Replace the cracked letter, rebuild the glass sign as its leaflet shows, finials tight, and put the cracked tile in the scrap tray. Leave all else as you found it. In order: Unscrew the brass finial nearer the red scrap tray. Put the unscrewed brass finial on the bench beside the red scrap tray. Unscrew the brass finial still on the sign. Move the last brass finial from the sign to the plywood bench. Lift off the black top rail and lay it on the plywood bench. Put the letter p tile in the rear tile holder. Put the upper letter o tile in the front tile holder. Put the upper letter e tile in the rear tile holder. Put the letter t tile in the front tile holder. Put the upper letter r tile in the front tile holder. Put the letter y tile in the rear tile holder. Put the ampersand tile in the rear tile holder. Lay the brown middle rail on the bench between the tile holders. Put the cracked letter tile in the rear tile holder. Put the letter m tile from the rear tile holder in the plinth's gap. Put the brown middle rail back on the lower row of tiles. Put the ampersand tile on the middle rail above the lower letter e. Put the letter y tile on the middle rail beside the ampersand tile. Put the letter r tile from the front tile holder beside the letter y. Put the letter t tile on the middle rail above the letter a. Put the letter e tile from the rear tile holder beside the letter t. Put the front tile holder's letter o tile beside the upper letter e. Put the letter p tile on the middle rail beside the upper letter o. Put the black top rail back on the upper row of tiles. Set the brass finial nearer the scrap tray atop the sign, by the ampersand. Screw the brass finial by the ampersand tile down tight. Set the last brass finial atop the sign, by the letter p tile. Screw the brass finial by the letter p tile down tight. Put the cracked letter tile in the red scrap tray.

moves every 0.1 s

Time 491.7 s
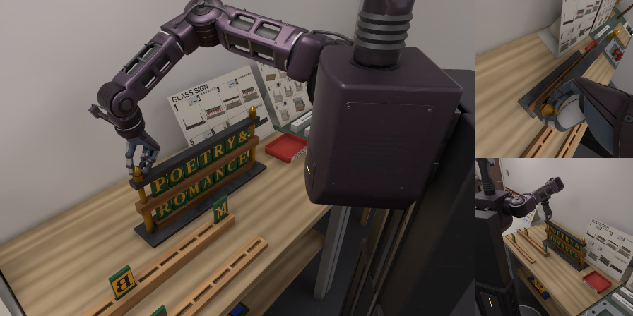C536 R437624414476591467551541575020t513523604i520554605m505556605r492535547l482535543e483544444

hold
Rt502513496i499494498m500492497r500501500
Rt500502500i500499500m500499500r500501500
Rt500498500i500502500m500502500r500499500
Rt500496500i500504500m500504500r500499500
Rt500492499i500509500m500509500r500499501l500499501
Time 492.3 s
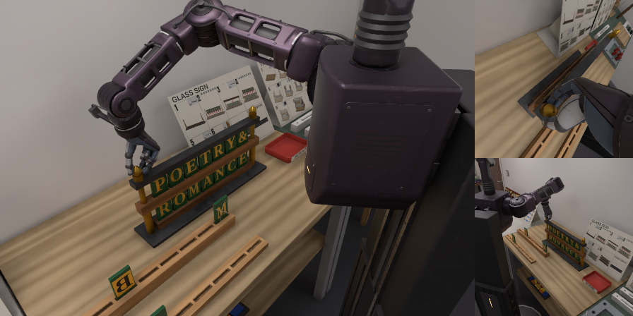C536 R436624414476591466551541575026t512519605i520557605m505559605r492535547l482535543e483544444

Ri500510501m500508500r500499503l500500502
Rt500496500m500504500l500499503
Ri500502500r500499505l501497504
R501499499500492500500m500499500r500500504l501498504
